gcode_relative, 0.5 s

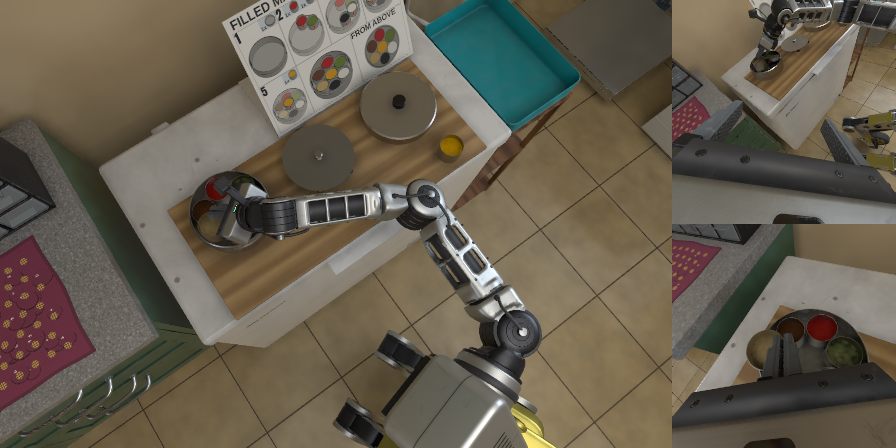R 671 -112 973, 73 19 -65, 26 -97 0, 3. L 352 246 1137, 43 -74 -52, -88 -20 -43, 110. Base. Camera 299 -8 1888, 15 -23 -96, -84 -54 0

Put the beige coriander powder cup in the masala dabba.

T1 G91 G1 X-1.2 Y0.9 Z-32.2 A-1.8 B0.0 C0.0 S0.2
